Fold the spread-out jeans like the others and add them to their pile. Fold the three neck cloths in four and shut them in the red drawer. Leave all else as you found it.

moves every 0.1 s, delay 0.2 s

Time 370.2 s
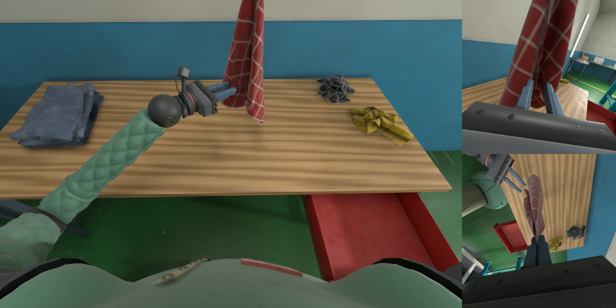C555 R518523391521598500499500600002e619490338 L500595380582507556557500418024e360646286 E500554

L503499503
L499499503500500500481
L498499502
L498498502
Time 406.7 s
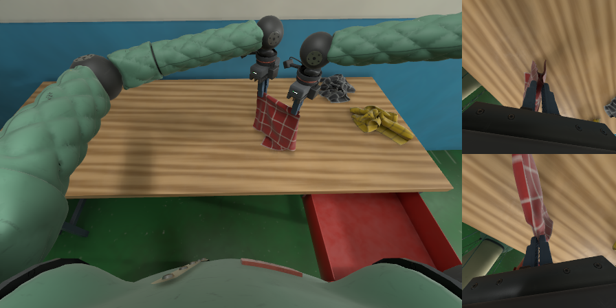C555 R557622380499600500566501575004e660527318 L530623405504600497567500575012e409576362 E500554

hold
hold
hold
hold
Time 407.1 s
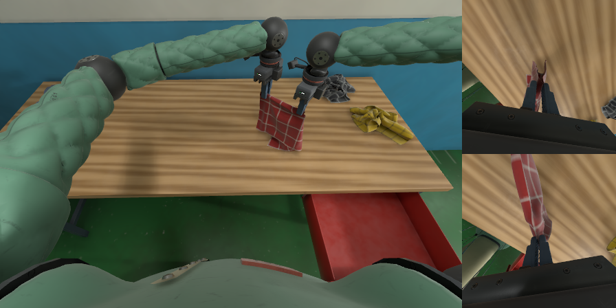C555 R560622379500600500564500577004e662528316 L532623403504600497564500577012e411577362 E500554

hold
L499498498
hold
L498498499
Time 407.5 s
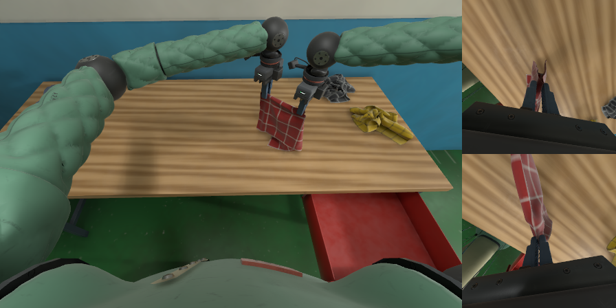C555 R561622379500600500564500577004e662528315 L532623403504600497564500577012e411577362 E500554

hold
hold
hold
hold
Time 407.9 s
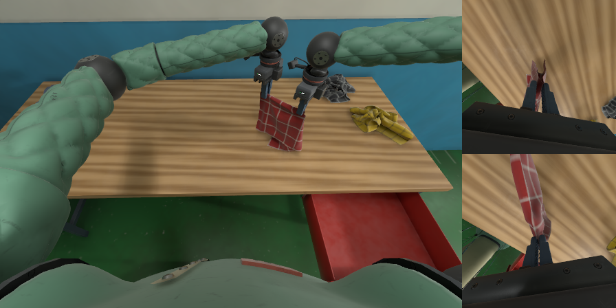C555 R560622379500600500564500577004e662528315 L532623403504600497564500577012e411577362 E500554

hold
hold
R499499499500500500505
R499498499
hold
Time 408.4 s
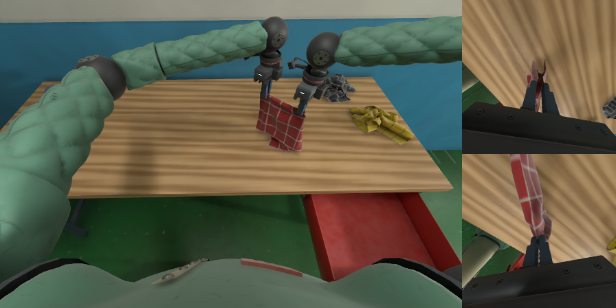C555 R560622379500600500564500577004e662528315 L532623403504600497564500577012e411577362 E500554

R499498499
R499498499500499500516 L499497498
R499496499
R502487499501498504508 L495490499500503499500
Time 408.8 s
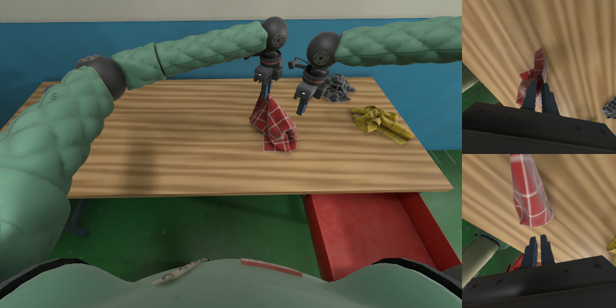C555 R561622379500600500564500577008e662528315 L532623403504600497564500577012e411577362 E500554

R507474499501495510500 L488478498500508499500
R509470498502493514504 L482468497500511498500e488486500
R508477498502493515500 L480462496500513497500e483484499
R504488499502493515500 L478459497501514496500e482485498
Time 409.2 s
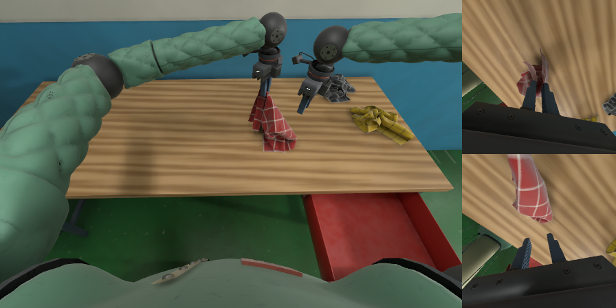C555 R562617379493600500560504580033e667528309 L530619403504600496568500573012e409575361 E500554

R502495501503492515500 L477460497502515495500e479488496
R500498502504492515503 L477458497502516494500e481488496
R499499502504492515500 L477456496502516495500e480488495
R500499502504492515500 L478455494502516495500e481485495
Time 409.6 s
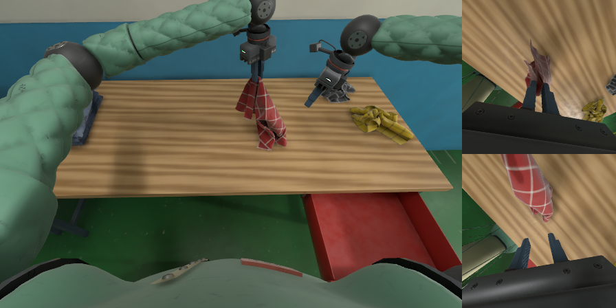C555 R565611380470595502549513586037e675534298 L521602402510599497582494557012e398567361 E500554

R500499501504492516500 L477454494503516494500
R498498501504492516503 L477455494502516494500
R498499502504492515500 L478456494502515495500
R497499502504493515500 L479457495503515495500
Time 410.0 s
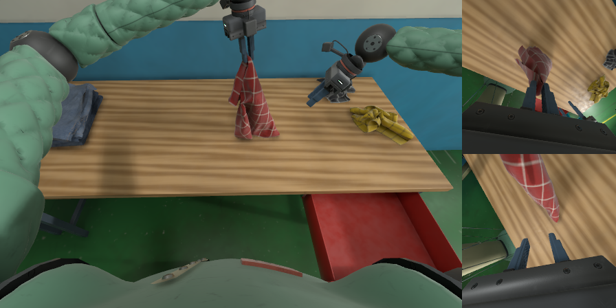C555 R565611381448586502534518593040e680541290 L511583400518598498592484535012e387560357 E500554

R497499502504493515500e501514499 L480460495503516494500
R495500502504494515500 L481464495504516494500
R492501503505496516500 L482464496505516495500
R490502504506497516500 L483465496506515495500
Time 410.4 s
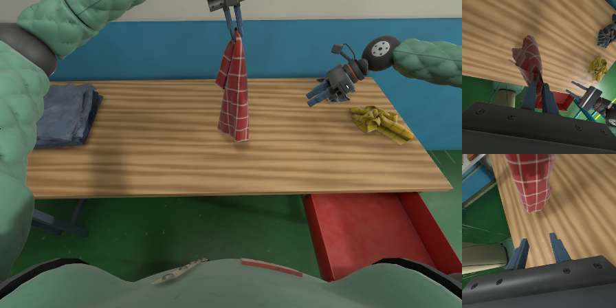C555 R565611383430572500519518597043e682547286 L502565399525597497596476511012e379556355 E500554

R489503504506497516500 L485466496507515495500
R486505504505497515500 L485468496507515495500
R484507505505498516500e492523514 L485468496507515495500e492493497
R481507506506498516500e490524517 L485469497507515495500
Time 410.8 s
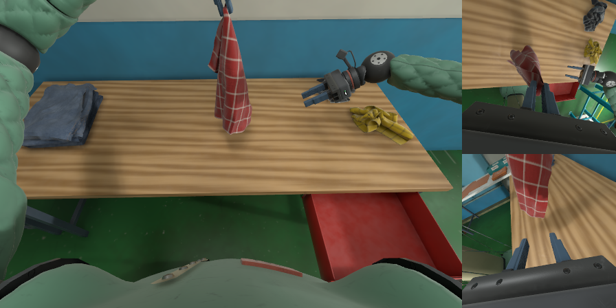C555 R561612385415553501509513599043e683555286 L496550397532595499594468486012e374552352 E500554

R481508505506497515500 L486470497506515495500
R482507504505497514500 L488474497506513496500
R486505503503498511500 L491481497505510497500
R490503501502499507500 L495488497503507498500
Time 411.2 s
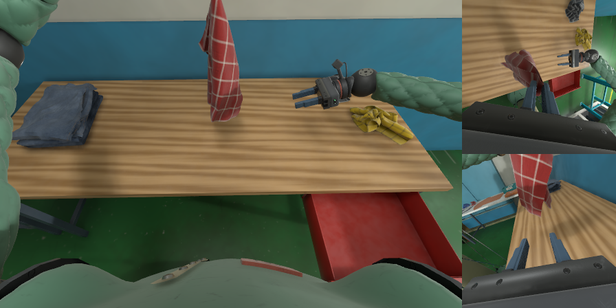C555 R555615387406534500503508600043e680565290 L490538397538592500586465464012e369549349 E500554

L497494497
hold
hold
hold
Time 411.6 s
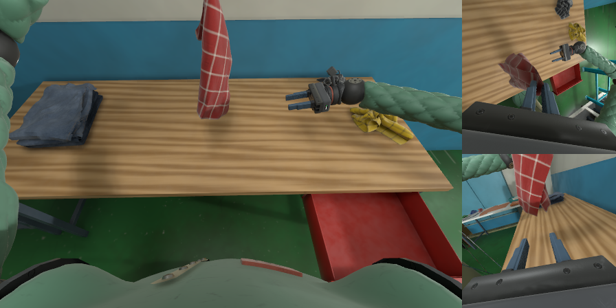C555 R550618389402521499500503600043e678571292 L487531396542591500579464450012e368548349 E500554

L499499499
hold
L498500499
R498498499
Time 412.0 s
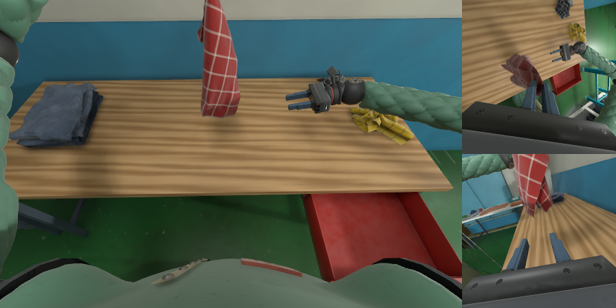C555 R550618389402521499500503600043e678571292 L487531396542591500579464451012e368548349 E500554

hold
L499498499
hold
hold
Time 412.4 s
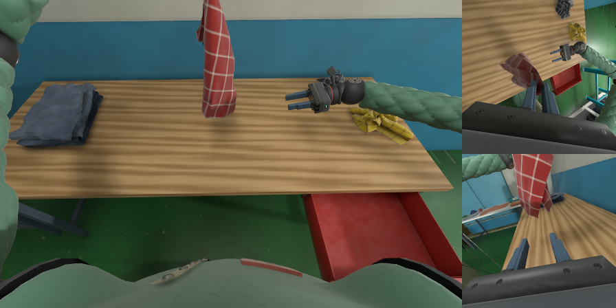C555 R549618389402521499500504600043e678571292 L487532396542591500579464451012e368548349 E500554

hold
hold
hold
hold
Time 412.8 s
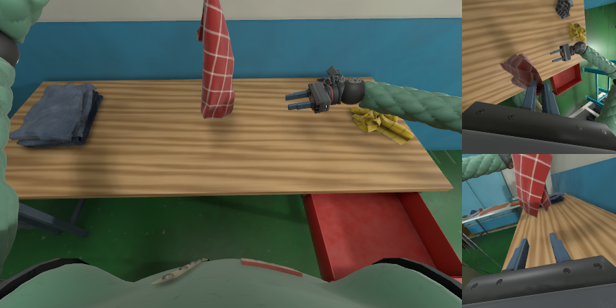C555 R549618389402521499500504600043e678571292 L487532396542591500579464451012e368548349 E500554

hold
hold
hold
hold
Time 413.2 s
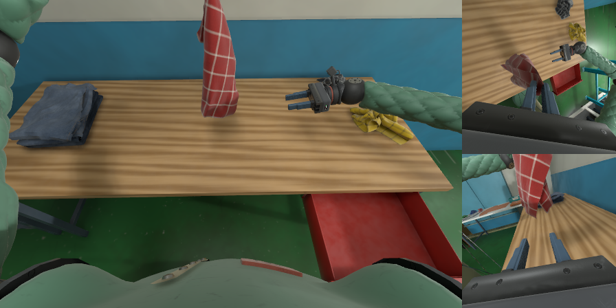C555 R549618389402521499500504600043e678571292 L487532396542591500579464451012e368548349 E500554

hold
hold
hold
hold
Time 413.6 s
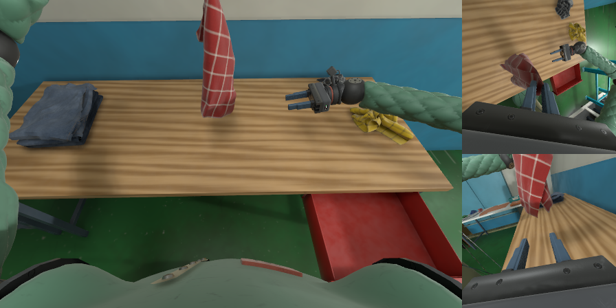C555 R549618389402521499500504600043e678571292 L487532396542591500579464451012e368548349 E500554

hold
hold
hold
hold
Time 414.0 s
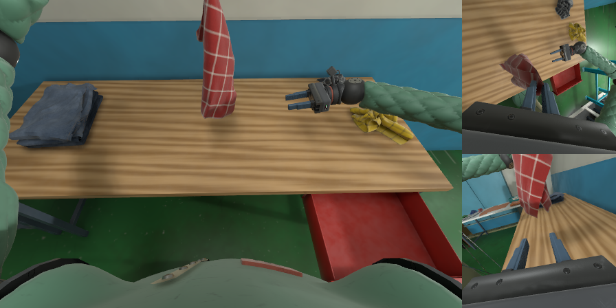C555 R549618389402521499500504600043e678571292 L487532396542591500579464451012e368548349 E500554

hold
hold
hold
hold
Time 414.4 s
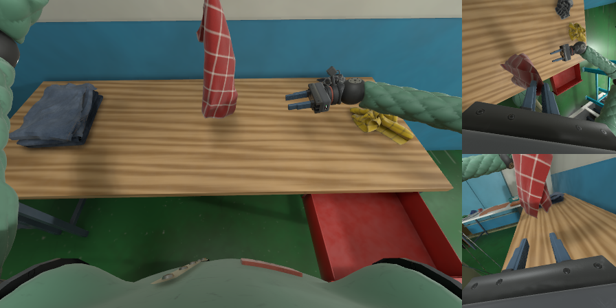C555 R549618389402521499500504600043e678571292 L487532396542591500579464451012e368548349 E500554

hold
hold
hold
hold
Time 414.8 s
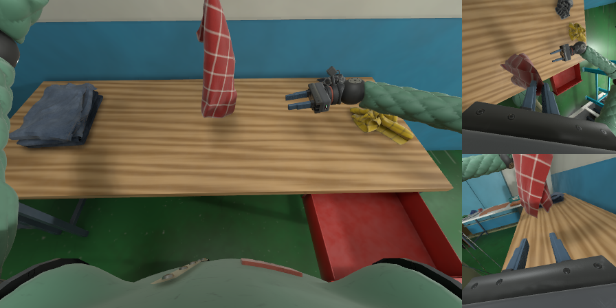C555 R549618389402521499500504600043e678571292 L487532396542591500579464451012e368548349 E500554

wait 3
R494499498500500501500e494511507 L499498498500503499500
R487500497501500502500e493517507 L499498498500507499500
R480501495501500502500e491522508 L499499499500510500500
R476501495501500503500e489524510 L499499499500512500500
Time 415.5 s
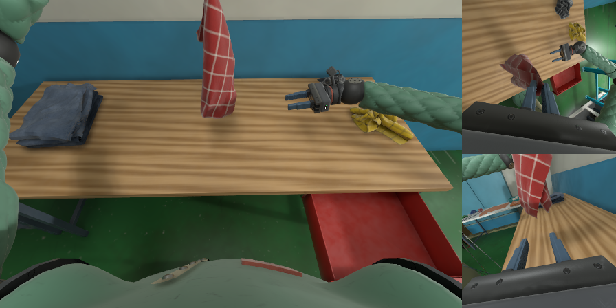C555 R549618389402520499500504600043e678573293 L487532396542591500578464449012e368549349 E500554

R474502495500500503500e488526510 L499498498500514500500
R474502494500500503497e487529509 L499498498500514500500e508497504
R473501494501500504500e486529509 L499499498500514500500e507493504
R474501494501500504500e485530508 L499498498500514500500e505491503
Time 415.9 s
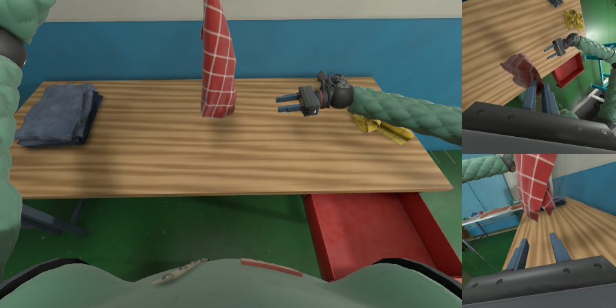C555 R539620387401516499499503600043e675581294 L487532396541591492568463436012e371550350 E500554

R474501494501500503500e484532507 L499499498500514500500e504487503
R474502494501500503500e483533507 L498498499500514500500e504485501
R473502494500500504500e482533507 L499498498500514500500e507490503
R473502494500500504496e480533506 L499498498500514500500e509491503
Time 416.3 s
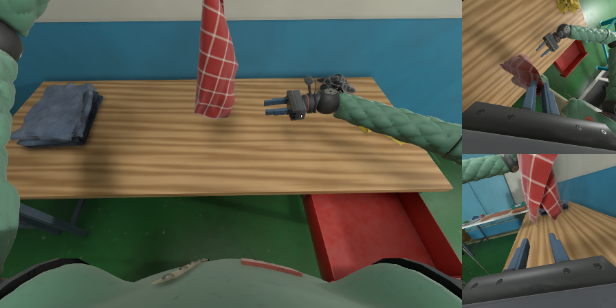C555 R528621385401511499499502600040e670593296 L488532396538591483552463423012e371545350 E500554

R474502495501500503500e479533505 L499499499500514500500e507487503
R473502494501500503495e478534505 L498498499500515500500e506483502
R473502494501500504500e478534504 L498498498500514500500e506483501
R475501494501500504500e477532503 L498498498500513500500e507484501
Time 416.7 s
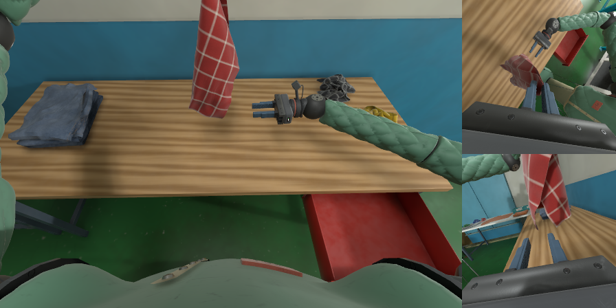C555 R517623383400506499499501600036e663606297 L488532396534591475535463414012e373538350 E500554

R480501495e480527502 L498498499500511500500e507487502
R485500496500501501500e484521502 L499498499500508500500e507492502
R492499498500501501500e490512503 L499499499500504500500
hold
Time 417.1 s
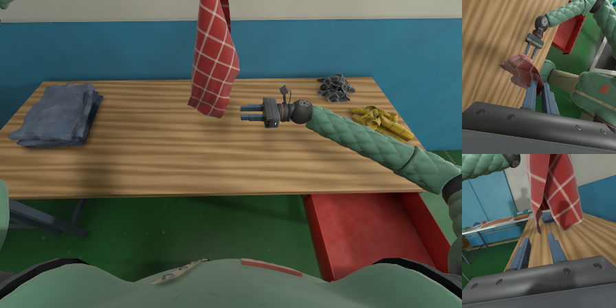C555 R507624381400501498498500600035e656619297 L487532396528591469517463409012e374530350 E500554

hold
R499499499 L498499498
hold
hold
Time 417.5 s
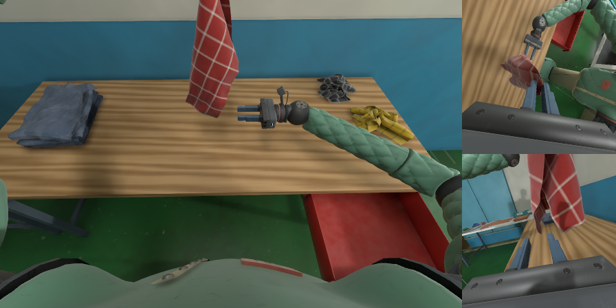C555 R505624381400500499499500600035e654621297 L488531396527591468513463408012e374529350 E500554

hold
hold
hold
hold
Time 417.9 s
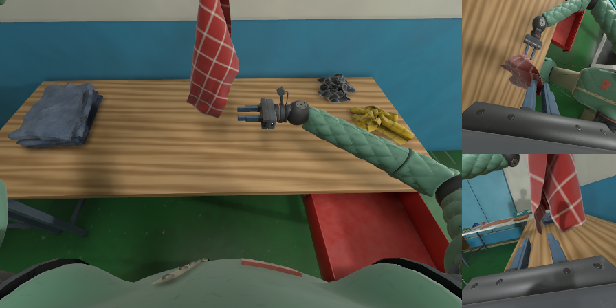C555 R505624381400500499499500600035e654621297 L487532396527591468513463408012e374529350 E500554

hold
hold
hold
hold
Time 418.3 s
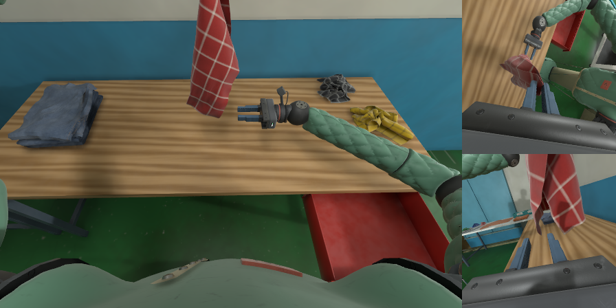C555 R505624381400500499499500600035e654621297 L487532396527591468513463408012e374529350 E500554

hold
hold
hold
R495499499
R490501498e487513504
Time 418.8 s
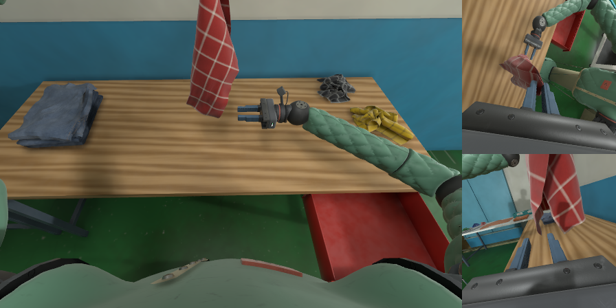C555 R505624381400500499499500600035e654621297 L487532396527591468513463408012e374529350 E500554

R484502498e482519504
R481502498e481516508
R479500498e482510511
R480499498e484506512
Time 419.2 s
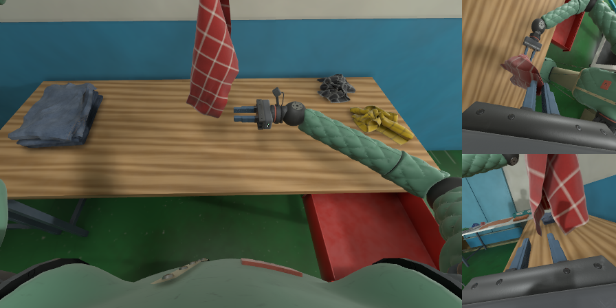C555 R500625380400500499499500600035e651624297 L487532396527591468513463408012e374529350 E500554

R480499498e484506513
R481499499e485506513
R481498499e485505513
R482498499e485504512
